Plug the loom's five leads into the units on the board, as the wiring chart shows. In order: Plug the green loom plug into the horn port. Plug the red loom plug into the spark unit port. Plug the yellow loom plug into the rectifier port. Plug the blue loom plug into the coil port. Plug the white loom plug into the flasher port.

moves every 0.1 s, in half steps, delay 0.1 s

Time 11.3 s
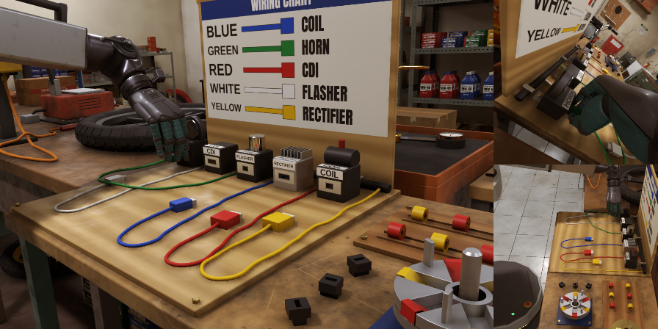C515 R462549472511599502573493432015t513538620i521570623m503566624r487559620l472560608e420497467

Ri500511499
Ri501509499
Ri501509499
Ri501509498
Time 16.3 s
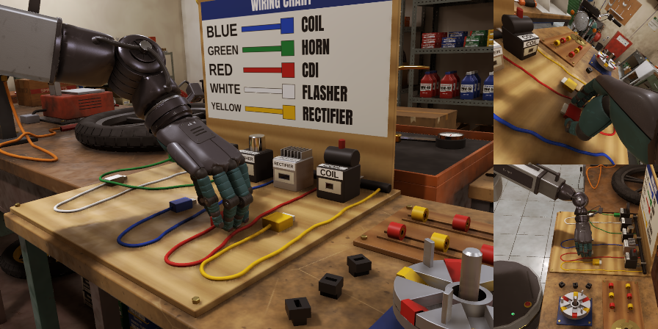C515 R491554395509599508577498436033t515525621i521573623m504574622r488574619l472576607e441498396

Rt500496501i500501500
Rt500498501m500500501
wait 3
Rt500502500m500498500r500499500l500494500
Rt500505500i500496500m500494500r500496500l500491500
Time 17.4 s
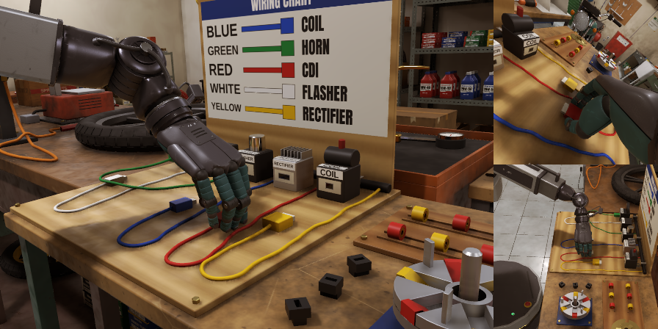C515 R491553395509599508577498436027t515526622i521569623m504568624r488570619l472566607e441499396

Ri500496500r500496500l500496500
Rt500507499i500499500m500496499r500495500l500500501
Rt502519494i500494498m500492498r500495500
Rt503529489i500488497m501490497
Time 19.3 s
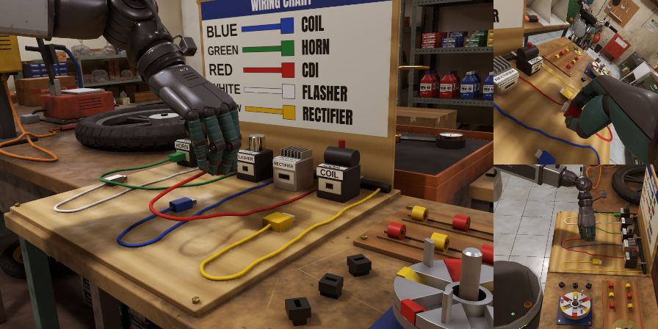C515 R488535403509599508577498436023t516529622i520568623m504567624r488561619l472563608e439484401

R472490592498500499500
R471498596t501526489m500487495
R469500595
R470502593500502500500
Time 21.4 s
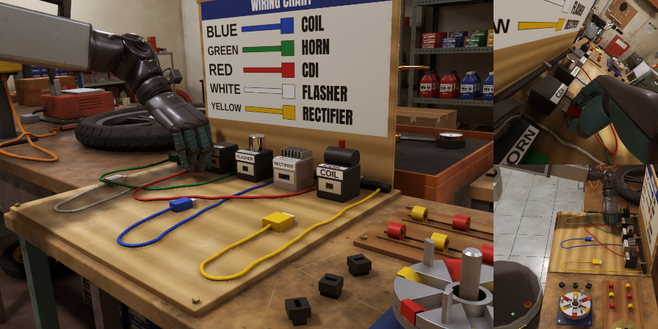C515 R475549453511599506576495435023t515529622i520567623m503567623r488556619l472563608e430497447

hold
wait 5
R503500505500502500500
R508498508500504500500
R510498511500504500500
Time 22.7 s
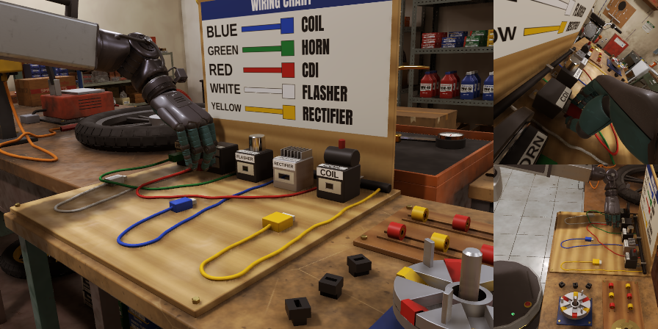C515 R477549455512599506574495433023t515529622i521567623m503567623r488555619l472563608e432497449

R508500510500504500500
R509500513500504500500
R509502515500504500500
hold
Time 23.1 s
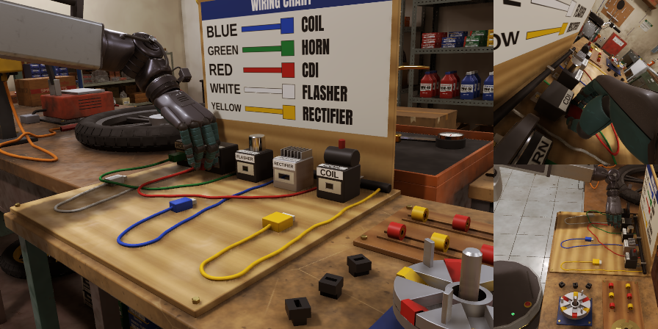C515 R478549456512599506573495432023t513529622i520567623m503567624r487555619l472563608e434497451

hold
hold
Ri500508500
Ri499512501
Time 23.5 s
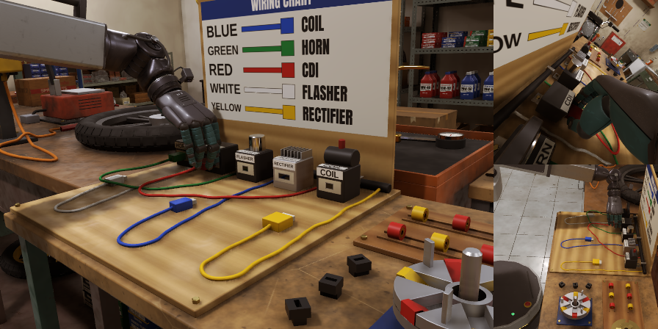C515 R479549456511599505572495430023t512529621i520567623m503568624r487556619l472563608e434497452

Ri498512500
Rt505524490i499512500m501483494r501497499
Ri500511499r501494498
Ri501509499m502483494r501492498
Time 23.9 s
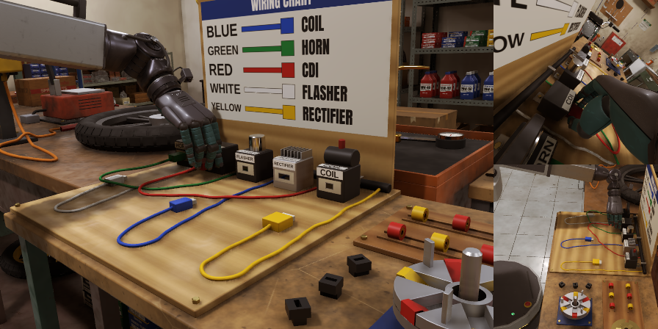C515 R479549457511599505572495431029t512531621i519581624m503569624r487556619l472563608e434497453

Ri501509499r501492497
Rt504523490i500509498r502491496
hold
hold
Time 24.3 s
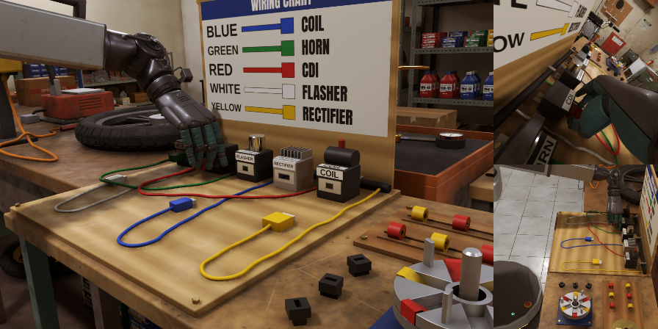C515 R479549457511599505572495431036t512530621i520595621m503568624r488554619l472563608e434497453

Ri500505499r499499500
Rr499499499
Rr499498499
R509502506r500497498
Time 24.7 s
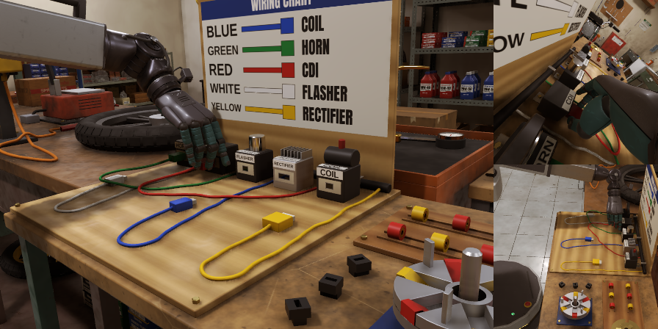C515 R479549457511599505572495431039t512530621i519600620m503568624r487555619l472563608e434497453

R510502509r500496498
R512502511r501494497
R515502514t506523490r502493497
R516504517r502499500
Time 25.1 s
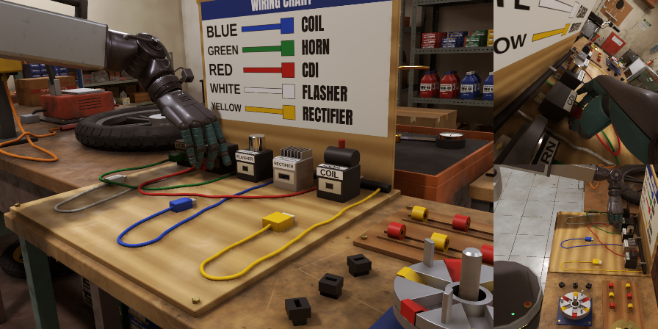C515 R479549457511599505572495431039t510531621i519601620m503568624r486555618l472563608e435497453

R518504517r502498500
hold
R513502514m501486495
hold
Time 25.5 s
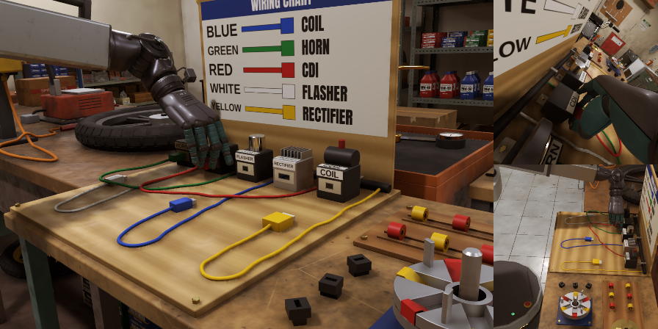C515 R480549458511599504572495430039t510531620i519601620m504569624r487556619l472563608e436497455

hold
R505504505t506497500i502474503m501502498r501512501l499514499
R497502495t507486502m501507498r501519500
R487490478t507485502m500507498r501520500l501511499
R481472462t502490501i500492500m500504499r502514499
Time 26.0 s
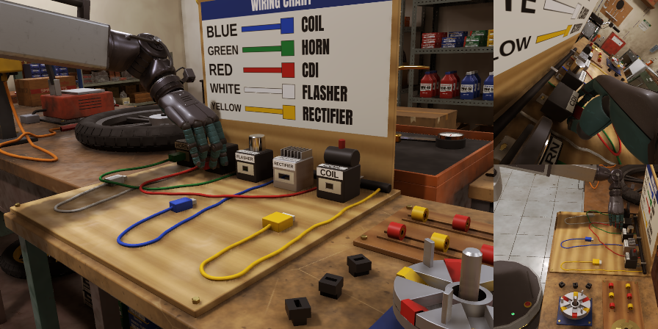C515 R480550458512599505572495431035t514527621i521582623m504573623r487564619l471573608e435497454

R486444451t499499500i500496500m499500500r500506499l501501500
R500430442t498503500i500499500m500498501r499500500
R525448426r499498501
R544480410
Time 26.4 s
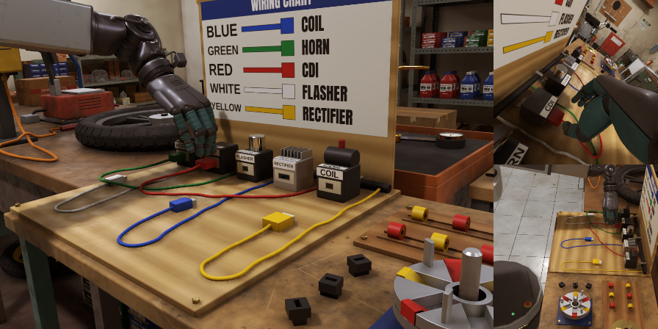C515 R477540448512599506572496431041t516519622i521574623m504576623r488578619l472577607e432488444

R555498400
R557502399500502502500r500499500
R557504401
R557504401500500500500
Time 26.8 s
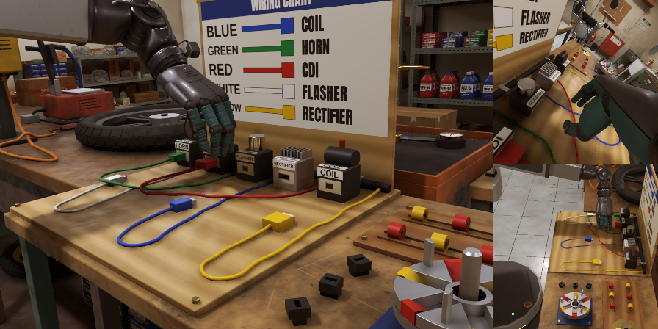C515 R487537428511599506572496430039t515521622i521574623m504575623r487576620l472577607e440486427

R555502401500500500500
R555502401
R556508403500500500500
R553516408
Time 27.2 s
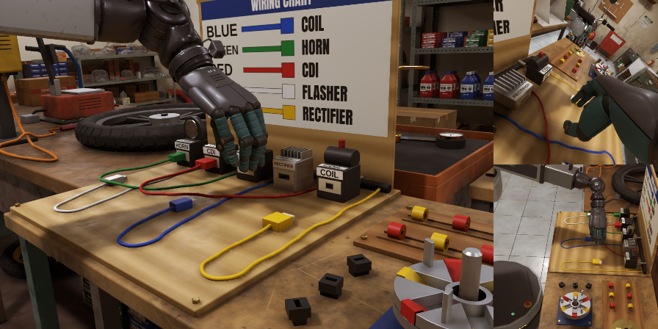C515 R499538407510599506572497430039t515521622i521574623m504575623r487575619l472577607e450486409

R539528429500502500500
R524538457
R513536481
R506524491
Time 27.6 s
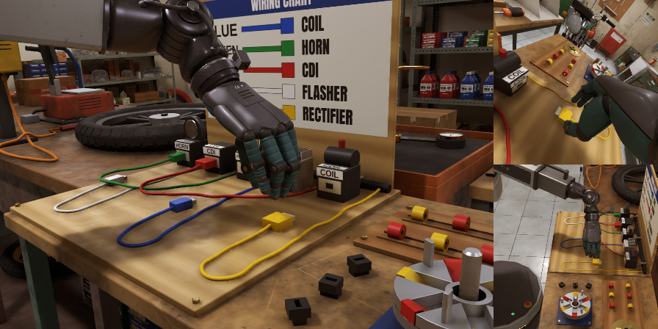C515 R507543392509599507571498430039t515521622i521574623m504575623r487575619l472577607e457490396

hold
R500504500500500500500
R499500502
hold
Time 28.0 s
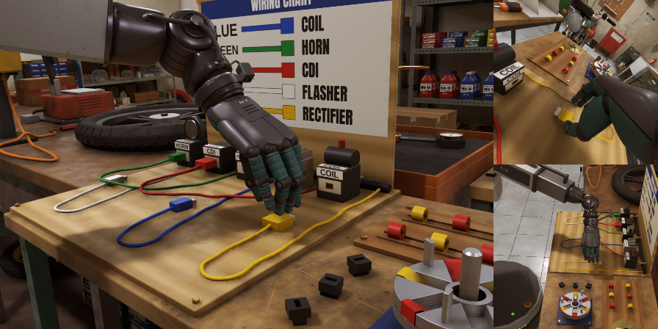C515 R508546390510599507571498430039t515521622i521574623m504575623r487575619l472577607e458493395

hold
hold
R505520505
R508538508500502500500
R506538508
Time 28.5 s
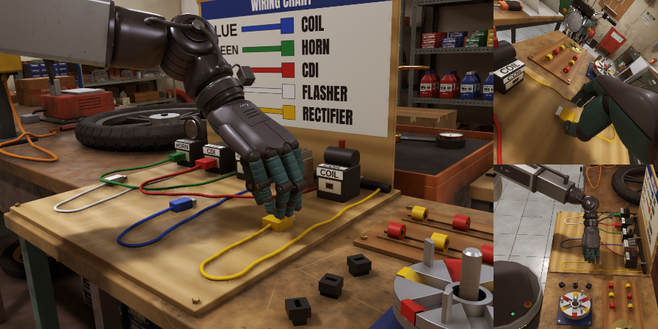C515 R508549391510599507571498430039t515521622i521574623m504575623r487575619l472577607e458494395

R503526505
R499514502
hold
hold
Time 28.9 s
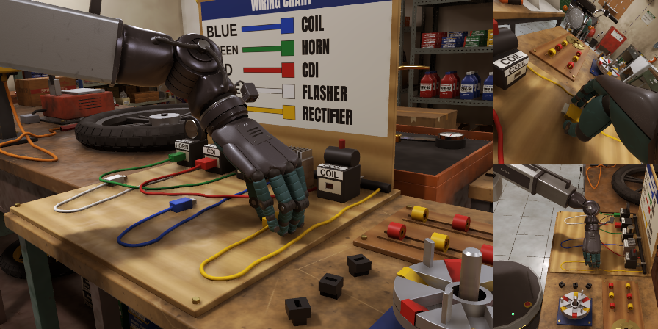C515 R509554391510599507571498429039t515521622i521574623m504575623r487575619l472577607e459499396

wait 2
Rt500504500i500496500m500496500r500496500l500496500
Rt500505500i500495500m500494500r500495500l500495500
Rt500505500i500495500m500494500r500495500
Rt500504500i500495500m500494500r500495500l500495500
Rt500504500i500495500m500494500r500495500l500492500
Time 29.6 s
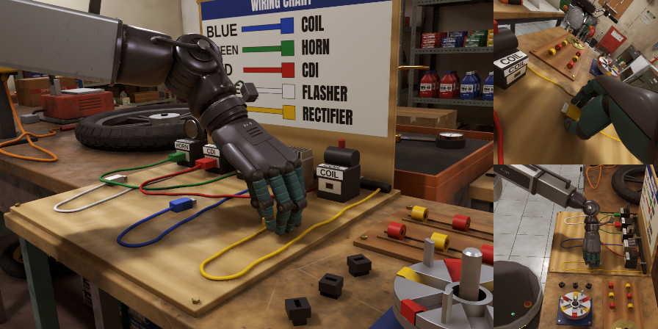C515 R509553391510599507571498429029t515525622i521569623m504569623r488570619l472572607e459499396

Rt500499500i500494500m500496500r500495500
Rt500507498i500496499m500498499r500494500l500495500
Rt502520494i499492498m500496498
Rt503530488i499487496m500493497
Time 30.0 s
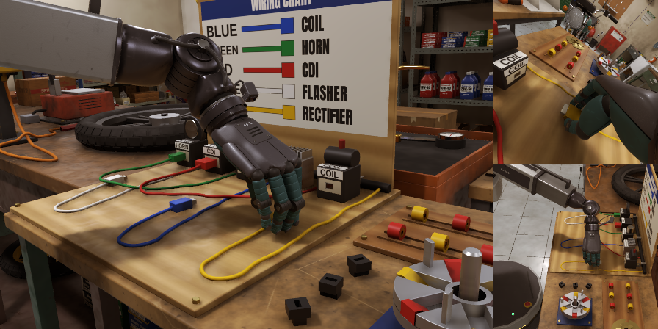C515 R509553391510599507571498429026t515525622i521566623m504566624r487564619l472564607e459499396

Rt504530487i499484495m500491496
Ri499481495m500488496r500499500l500499500
Rt503527489i499480495r500498500l500498500
hold
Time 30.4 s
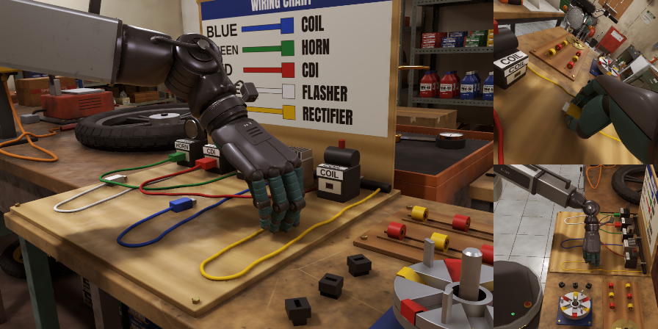C515 R509553391510599507571498429023t516530621i521568623m504568623r488561619l472563607e459499396

Rt502527489
R499502502
hold
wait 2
R510488517
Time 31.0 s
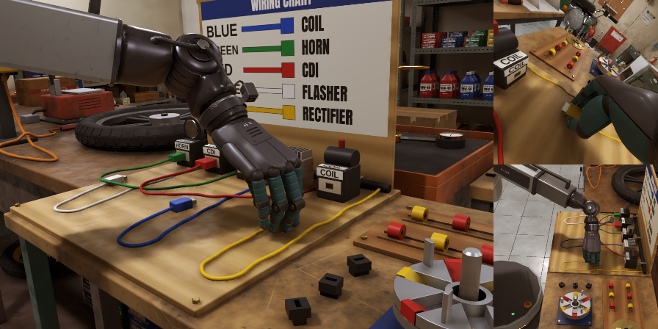C515 R509553391510599507571498429023t516529621i520567623m503567623r488559619l472561607e459499396

R521472532
R526456552501498498500
R521454563499498498500
R499464574499498498500
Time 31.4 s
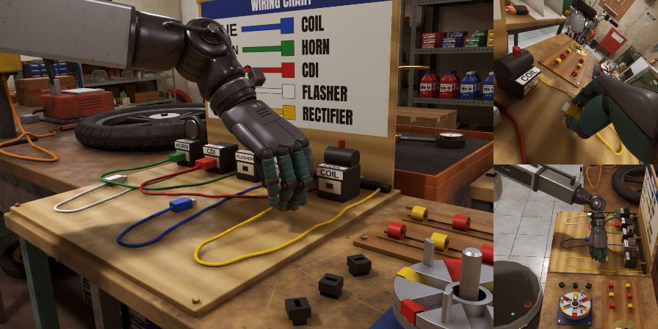C515 R512548397510599507571498430023t516529621i520567623m503567623r488559619l472561607e462495401

R475480580498496499500
R460498583499494498500t501527489
R460514576499496498500
R477528558
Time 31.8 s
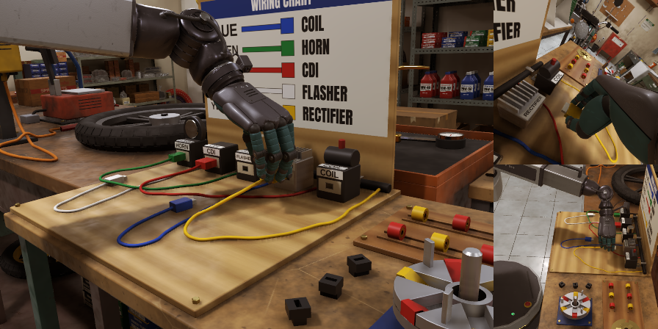C515 R508544415512599506573495432023t515529621i520567623m503567624r488559619l472561607e459492415

R498532539
R511522521
R511510513
R506502508500498500500
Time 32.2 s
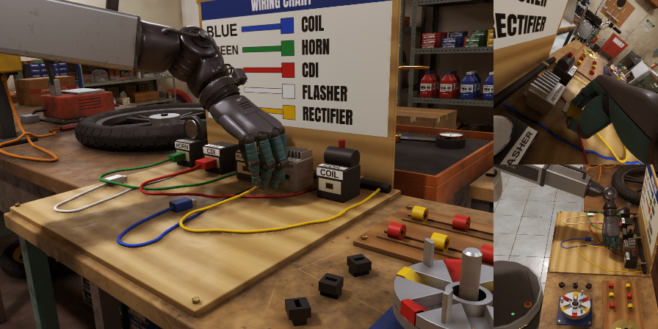C515 R507549422512599506573495432023t514529622i520567623m503567624r488559619l472561607e457496422

hold
hold
hold
Rm501487495r500494499
hold
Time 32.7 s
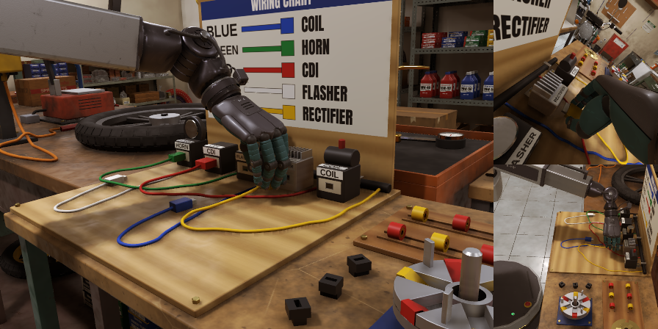C515 R508549423512599506574495432023t514529622i520567623m503567624r488559619l472561607e458497423

hold
hold
hold
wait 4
R503500505498504501500
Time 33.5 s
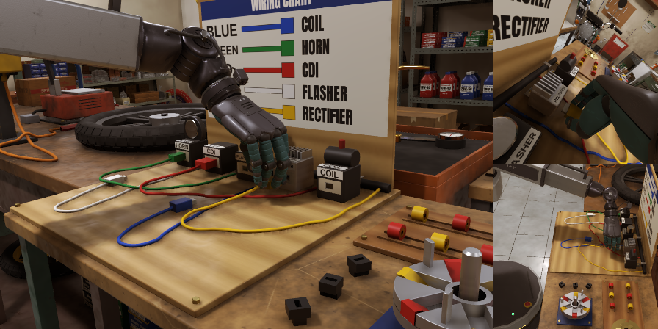C515 R508549423512599506574495432023t514529622i520567623m503567623r487555619l472561607e458497423

R508500508498506501500
R512500511
R510500511
R508500510
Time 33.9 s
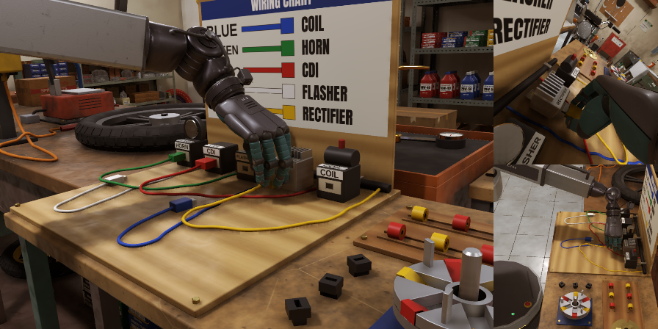C515 R509549424511599504572495431023t514529622i520567623m503567623r487555619l472561607e460497425

R508500508
R508500508500502500500
R508500510500504500500
R507502512500504500500
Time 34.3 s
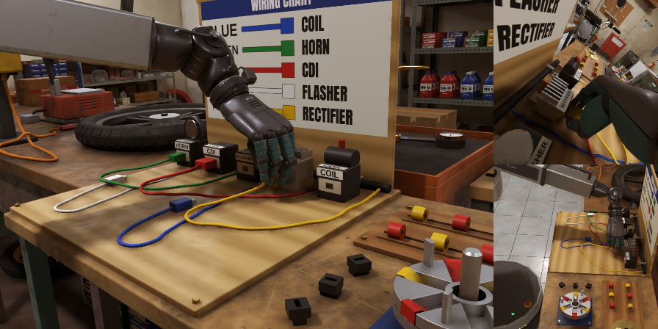C515 R510549425511599504571495430023t514529622i520567623m503567623r487555619l472561607e462497427

R509502515500504500500
hold
hold
hold
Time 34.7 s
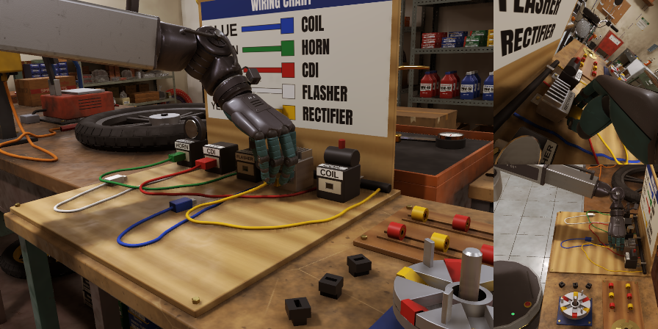C515 R511549426511599503569495428023t511529621i520566623m503568623r487556619l472561607e463497429

Ri499508500
Ri499512501
Ri499512500
Rt505525490i499512500m502484494r501495498
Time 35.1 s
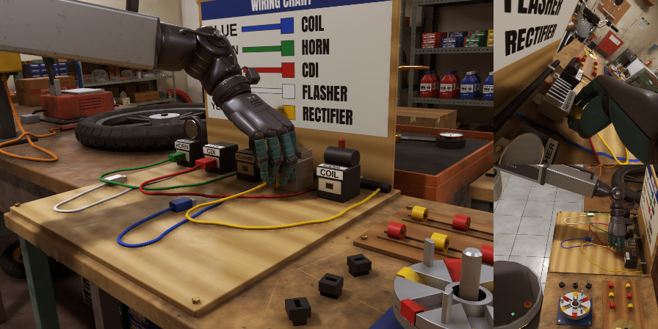C515 R511549427511599504569495428026t511531621i519575624m503569624r487556619l472561607e463497429

Ri500511499r502493497
Rt505524490i500509499r503490496
Ri500509499r502489495
Ri500509498
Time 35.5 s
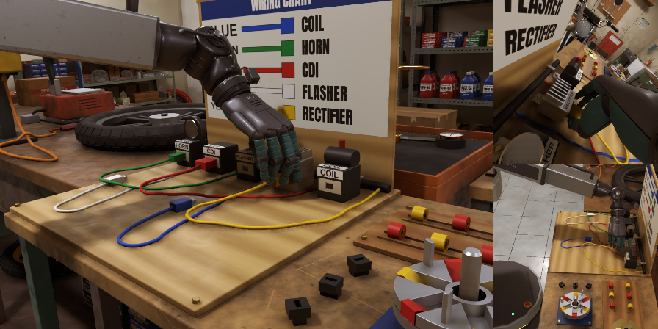C515 R511549427511599504569495428033t512531621i519588623m503569624r488556619l472561607e463497429

hold
Ri500504499r500498499
Rr500497499
Rr500495499
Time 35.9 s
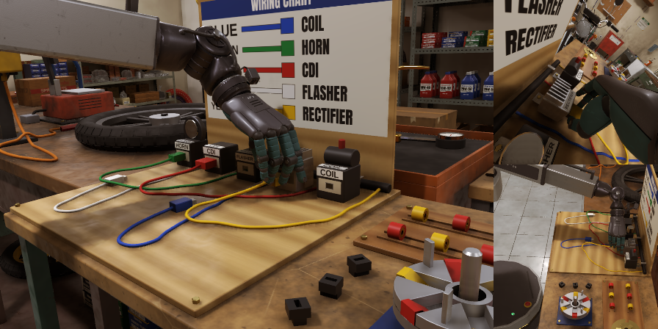C515 R511549427511599504570495428037t512531621i519596621m503569624r488556619l472561607e463497429

Rr500493498
R507502506r501492497
R508504508r502491496
R512504511
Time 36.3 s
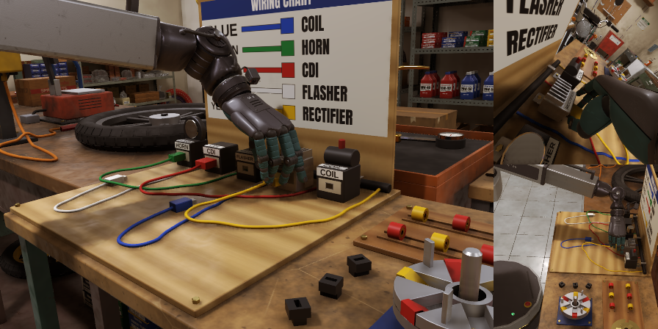C515 R511549427511599504570495428037t511531621i519597621m503569624r486554619l472561607e463497429

R513504514r501499499
R516504517r502499499
R518504517r502498498
R518504517m501486495
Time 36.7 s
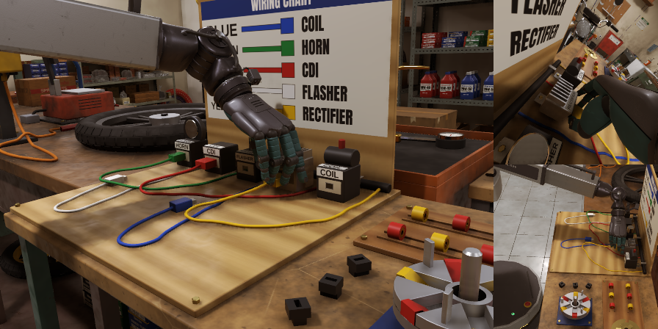C515 R511549428511599503569495428036t510532621i519597621m503570624r486557619l472561607e464498431

Rr502497499
hold
hold
R503504505t508486502i502478502m500505499r501515500l500512500
R497502497t509483502m501505498r501517499
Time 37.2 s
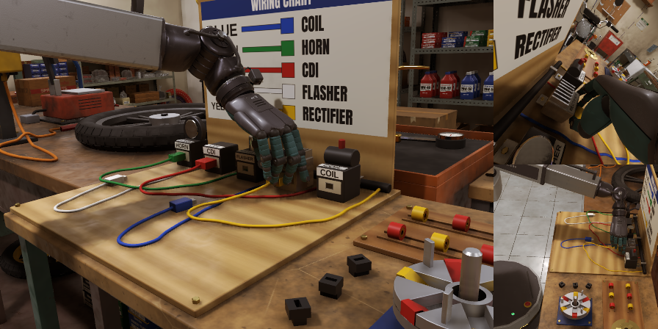C515 R512549428511599503569495428036t509532620i519597621m504571624r487558620l472561607e465498431

R489496481t508482502m501504498r501517499l500512500
R477482467t505489500i501490500r502516499
R470452465t499500500m500499501r500504500l501503500
R462432470t497505500i500499500r500498501
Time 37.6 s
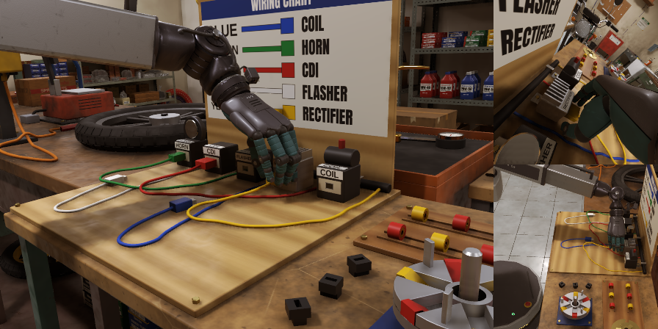C515 R510548425511599504569495428045t518515622i521575623m505576622r488578618l472576608e461496427

R445444471i500501500r499495501
R423472472502500501500
R412492471
R409502470503500503500
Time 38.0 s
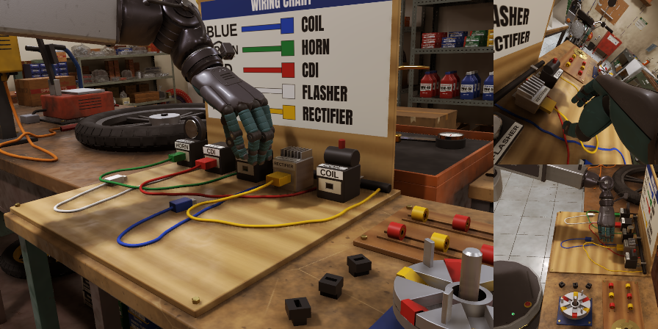C515 R498538419512599505570495428040t516520622i521574623m504575623r487576619l473576607e450487420

R410512473
R416522474501498502500
R439534482
R464540489501500502500
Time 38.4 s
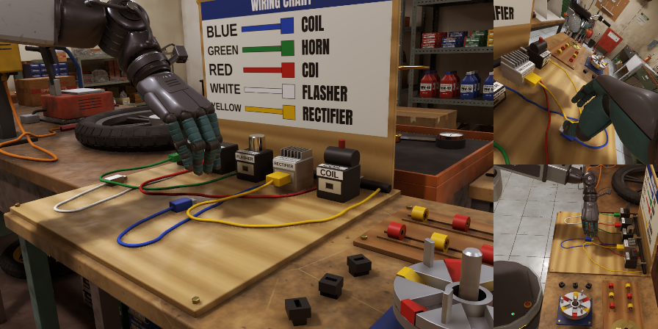C515 R479540413511599507570497429039t516520622i521574623m504575623r487575619l473576607e432487412

R485534496
R492520500
R498508501
hold
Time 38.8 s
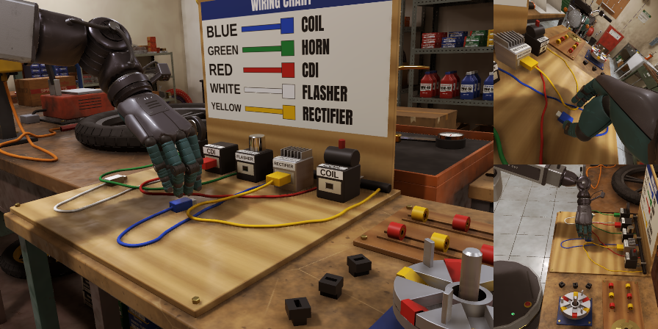C515 R474546411510599508570498429039t516520622i521574623m504575623r487575619l473576607e427492410

hold
hold
hold
R499520504498512499500t499503500i500496500m500496500r500497500l500496500
R498536508498520499500t499505500i500494500m500494500r500495500l500495500
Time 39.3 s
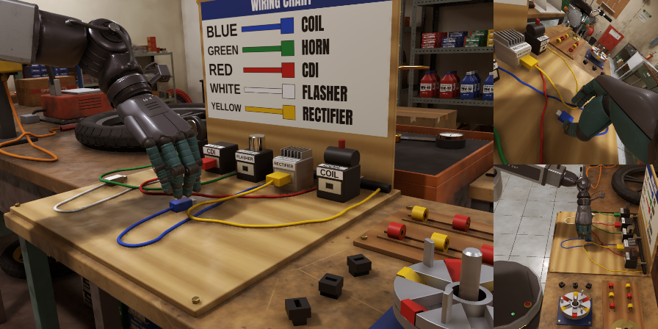C515 R474547411510599507570498428039t515520622i521574623m504574623r487575619l473576607e427492410

R500538508500516500500t500505500r500495500
R501528504t500504499m500498499r500496500l500498500
R501516502t501513497i500493499m500496499r500495500l500496500
Rt500501500i500499500m499500500r500499500l500499500
